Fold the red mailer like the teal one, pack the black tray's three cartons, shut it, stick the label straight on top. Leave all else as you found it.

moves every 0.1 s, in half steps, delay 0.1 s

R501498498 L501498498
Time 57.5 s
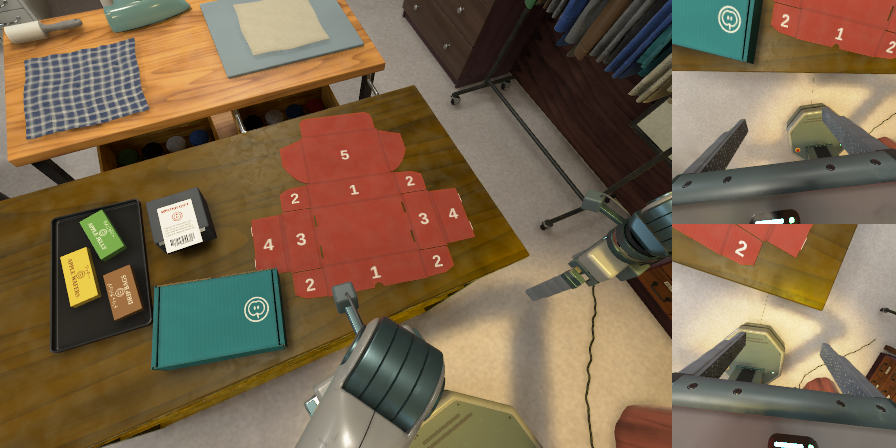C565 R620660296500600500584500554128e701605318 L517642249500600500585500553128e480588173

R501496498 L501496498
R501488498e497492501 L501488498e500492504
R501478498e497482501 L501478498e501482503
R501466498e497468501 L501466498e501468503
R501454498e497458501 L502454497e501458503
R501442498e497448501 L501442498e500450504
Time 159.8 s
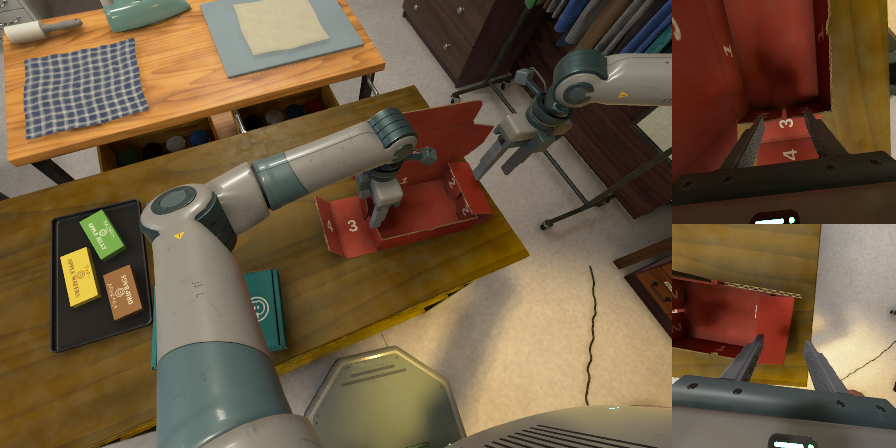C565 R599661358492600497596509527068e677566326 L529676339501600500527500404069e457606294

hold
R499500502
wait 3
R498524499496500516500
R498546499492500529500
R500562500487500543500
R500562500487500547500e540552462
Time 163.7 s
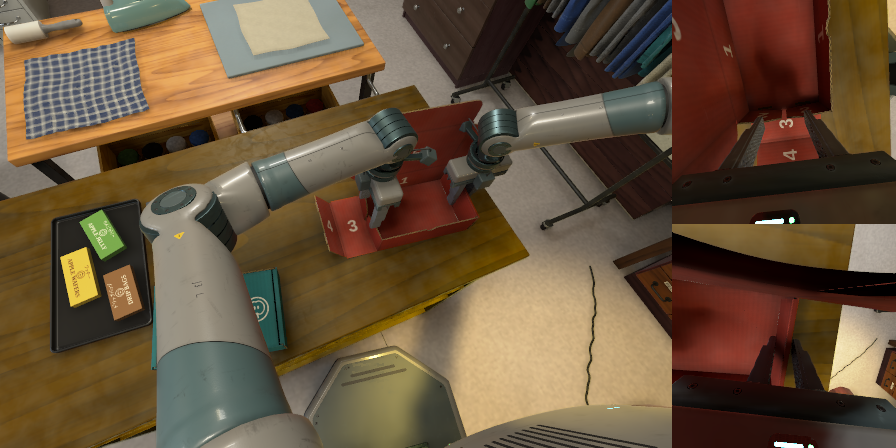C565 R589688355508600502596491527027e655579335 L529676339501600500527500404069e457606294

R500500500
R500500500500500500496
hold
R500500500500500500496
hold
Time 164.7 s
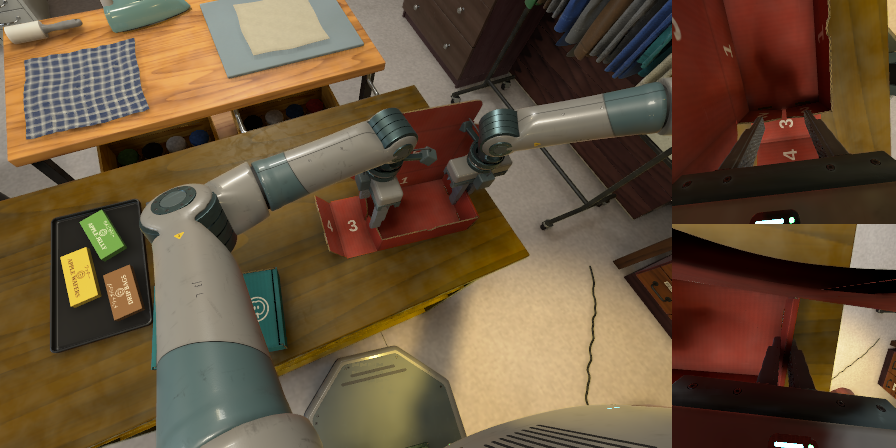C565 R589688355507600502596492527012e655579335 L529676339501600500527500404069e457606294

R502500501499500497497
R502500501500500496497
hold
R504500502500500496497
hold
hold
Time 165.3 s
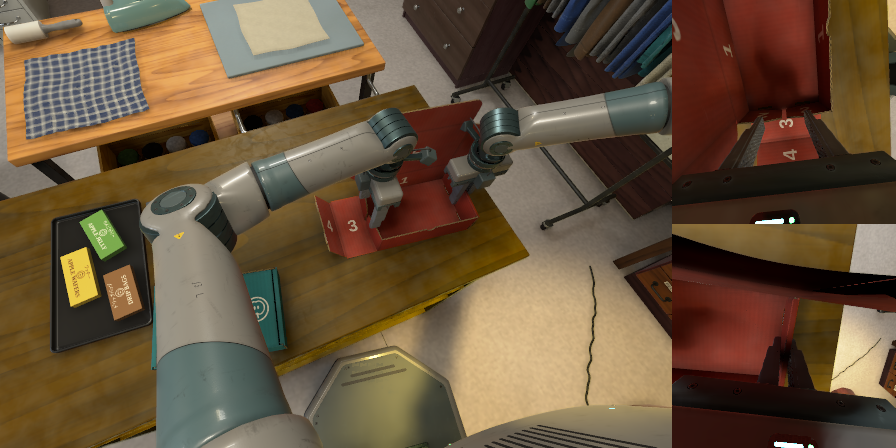C565 R589688355506600502596494527011e656579335 L529676339501600500527500404069e457606294

R504502502
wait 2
R502510501
R502518501e479504507
R500524500
R500528500
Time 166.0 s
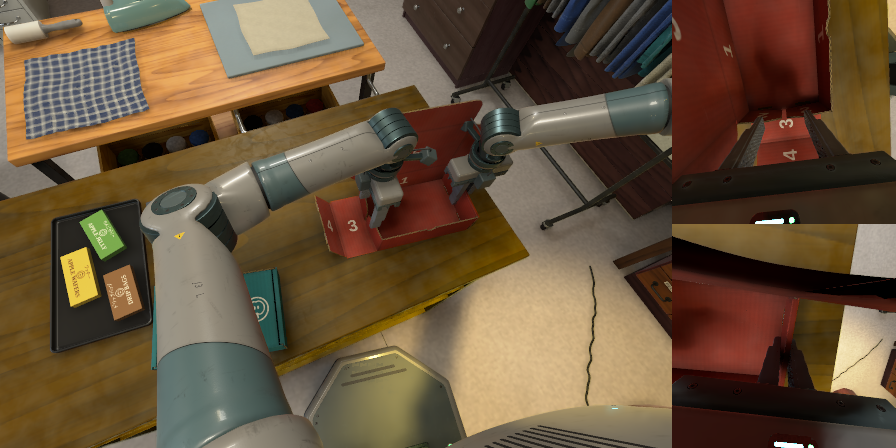C565 R589689355506600501596494527011e656579335 L529676339501600500527500404069e457606294

R502528501
R502524501501500494510
hold
R498510499
hold
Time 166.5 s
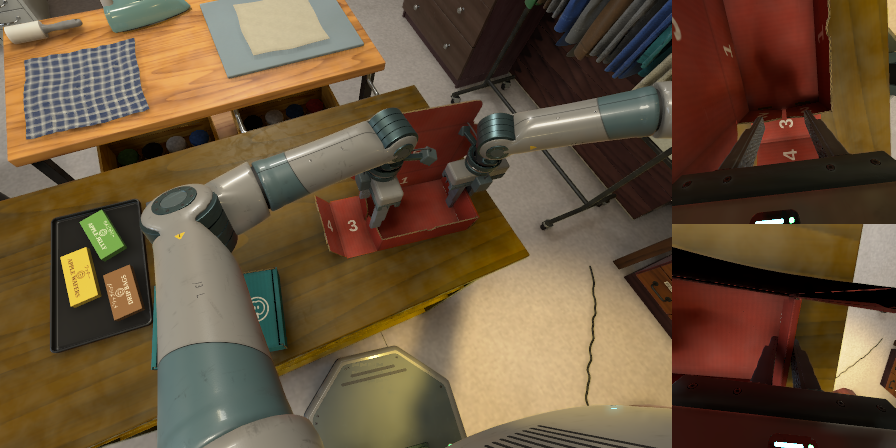C565 R589692355507600501596493527022e654580335 L529676339501600500527500404068e457606294

hold
hold
R501494494514500503500
R504488488528500507500
R506484483539500511500
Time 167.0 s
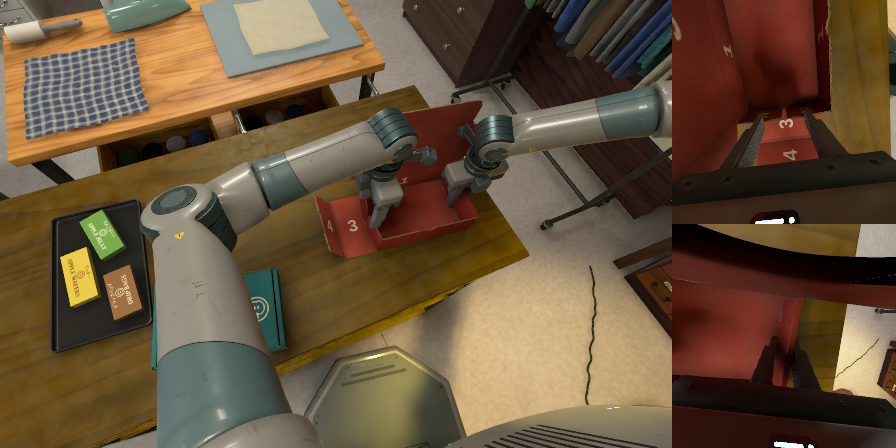C565 R589692355508600505596491526022e653580335 L529676339501600500527500404068e457606294

R505480480545500514500
R505480482545500514500
R503480481545500514500
R503480481546500512500
R505480482544500511500
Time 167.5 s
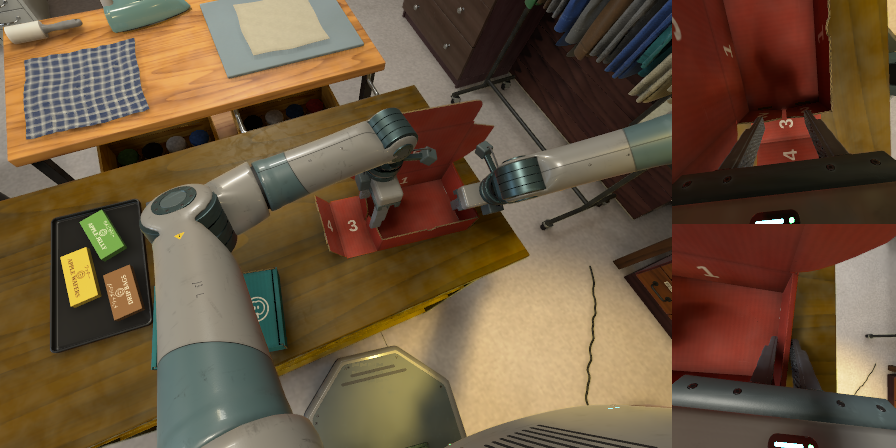C565 R591688351499593538597492524022e665584329 L529676339501600500527500404069e457606294

R502484487531500509500
hold
hold
R497500501502500501495
hold
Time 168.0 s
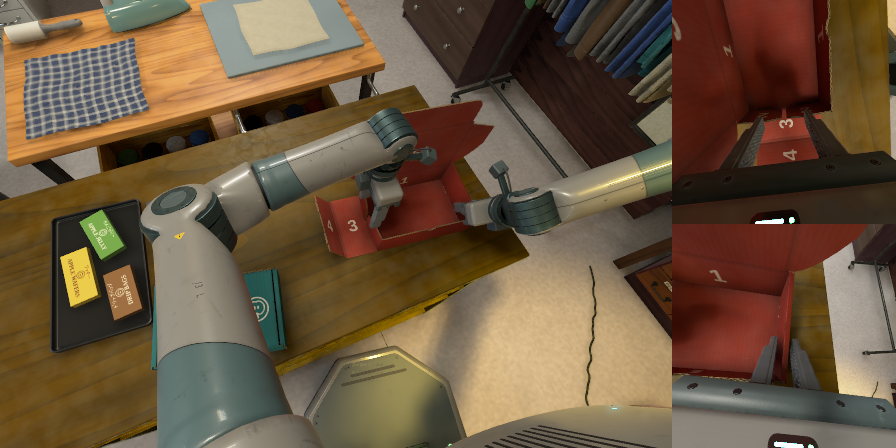C565 R591686349495587550597493522022e668588326 L529676339501600500527500404069e457606294

R500500500
R500500500501500498495
hold
R502500501501500498496
hold
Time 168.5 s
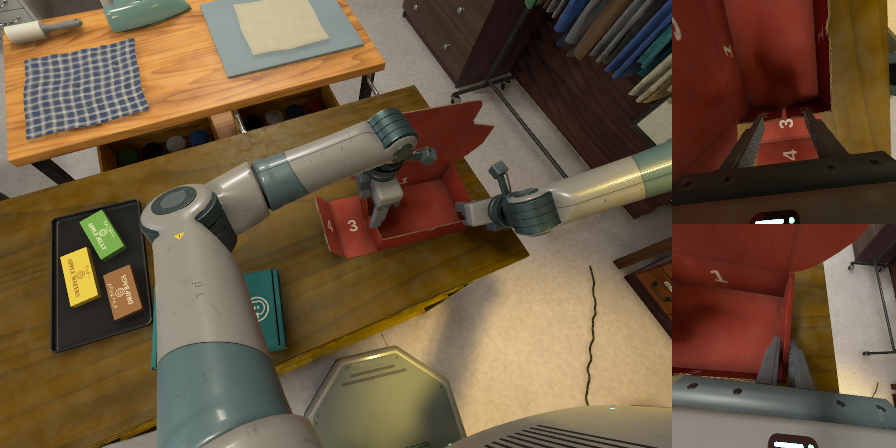C565 R591686349494586550597493523012e669588326 L529676339501600500527500404069e457606294

R502500501501500498496
R502500501501502498500
R502500501502504496497
R502500501500504496497
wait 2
R504502502501504494497
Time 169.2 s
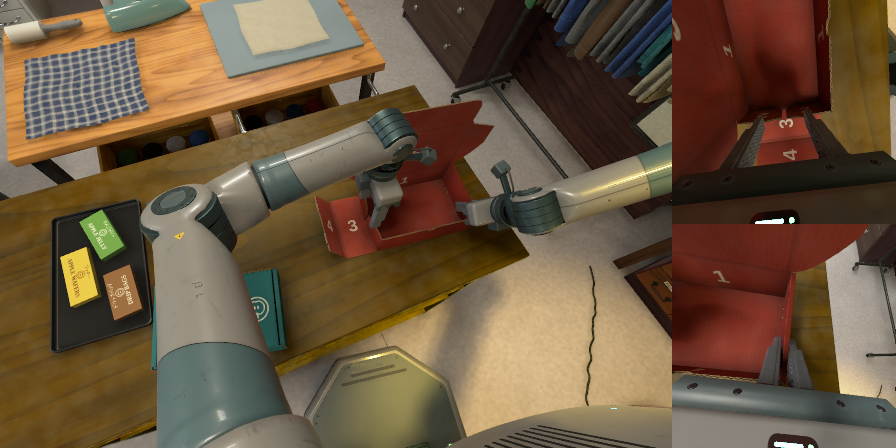C565 R590685349492587549597495524010e670587326 L529676339501600500527500404069e457606294

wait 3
L498506495
L504484497
L528464503
L559446512500500500487
L593450520500500500500
L614470526500500500478
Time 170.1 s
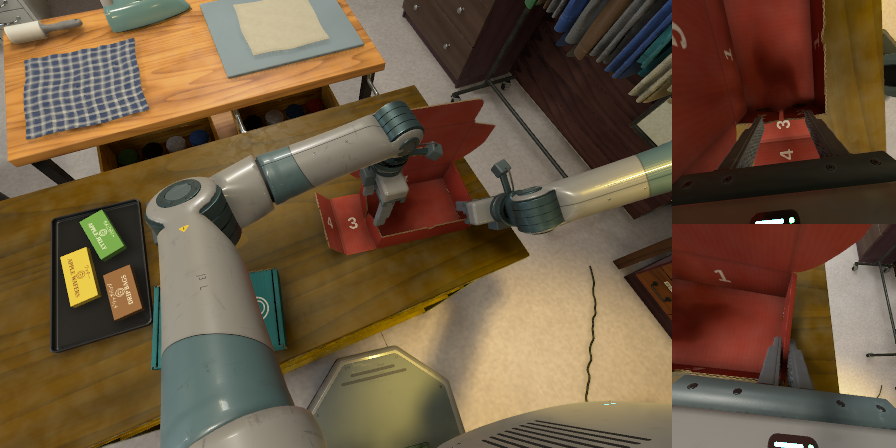C565 R591686350492586550597495524010e670588325 L533672340501600499527499404062e459605296

L627488533e623486549
R501502498 L632496535500500500484
L631498537
L632500535503500499485
L630498535503500499500
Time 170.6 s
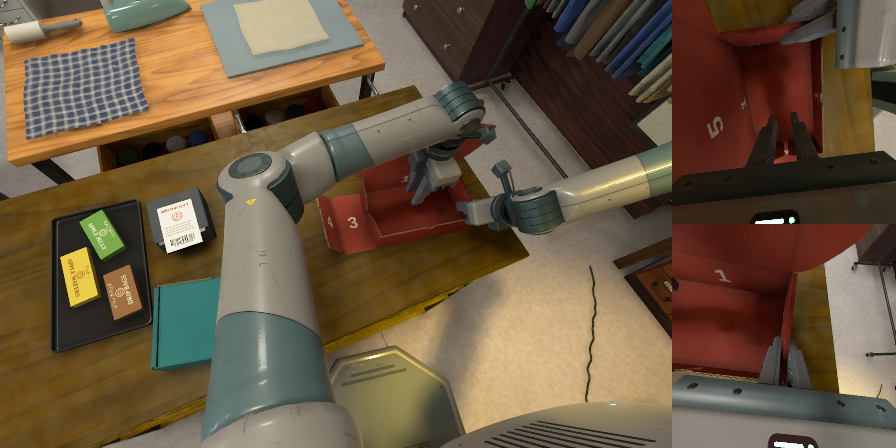C565 R591686350492586550597495524010e670588325 L557668346500600498527498404024e483602305

L629500534503500499492
L622512533
L611522529
L578522519
hold
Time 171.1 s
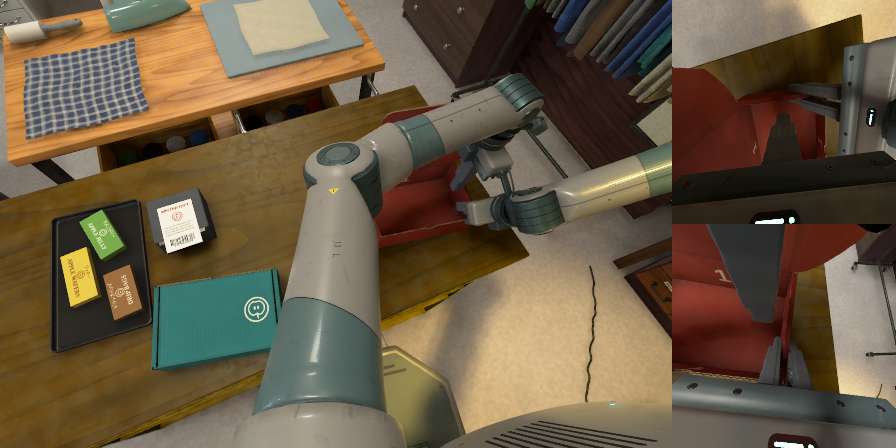C565 R591686350492586550597495523010e670588326 L585670354500600498527498404000e516599308

hold
L500500500
hold
hold
hold
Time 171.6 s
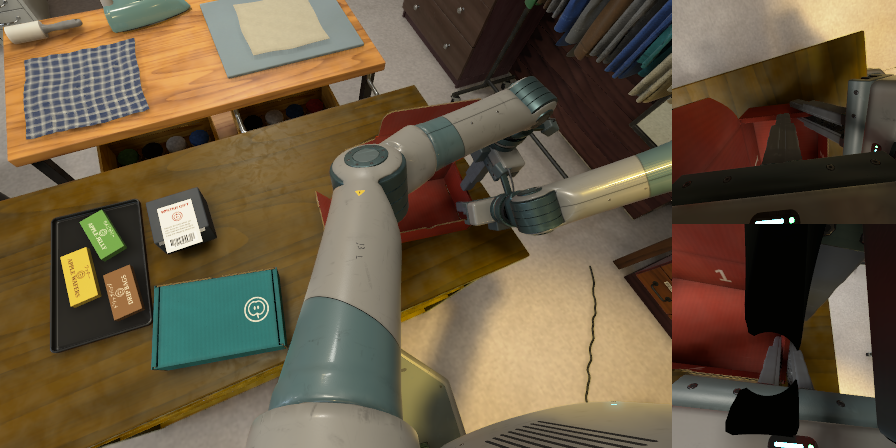C565 R591686350493586550597495523010e670588326 L589672355501600499527499404000e518599307

hold
hold
L496498496
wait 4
L498506499
L498514499
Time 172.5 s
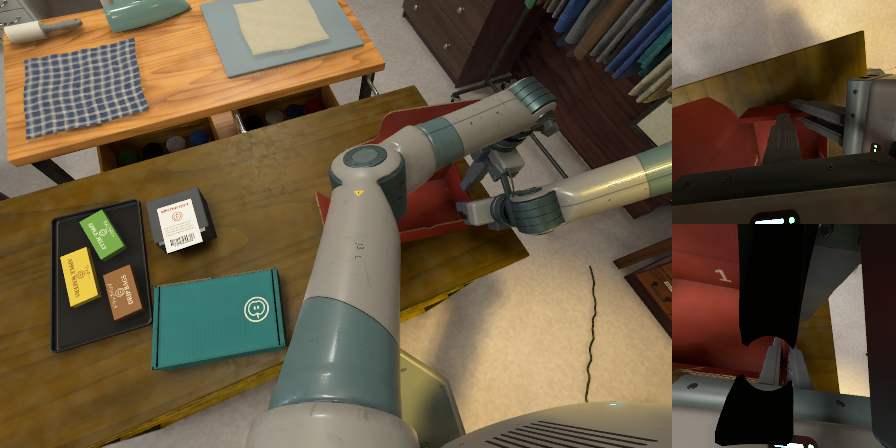C565 R591686350493587550597495523010e670588326 L588672355501600499527499404000e517599307

L499524497
L497530496
L497538496
L497548496
L497552496
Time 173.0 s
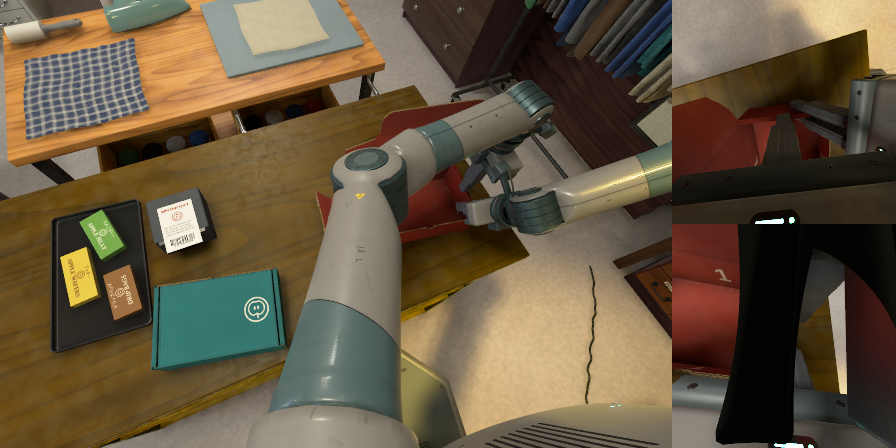C565 R591686350493587550597495523011e670588326 L588673355501600500527500404000e518600307

L499554497
L499552497
hold
R501502503500500500500 L501502503500500500510
L501502503500500500505
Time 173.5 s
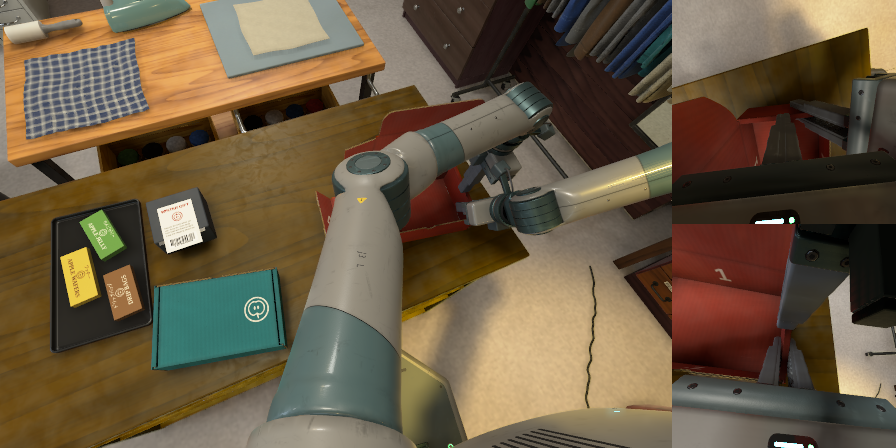C565 R591686350493587549597494523011e670587325 L588674355501600500527500404000e519600306

hold
R502502501500502496497
hold
R500502500501502494495 L498506495
L498516495
